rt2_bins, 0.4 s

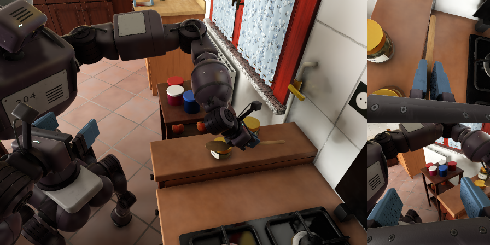R 495 -77 430, -29 95 -7, 95 30 4, 94. L 781 340 195, 51 56 -66, 73 -68 -1, 10. Camera 911 -270 776, -42 63 -65, 83 55 0

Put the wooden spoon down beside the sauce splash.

0 128 128 128 128 128 128 0 133 68 90 139 117 130 255
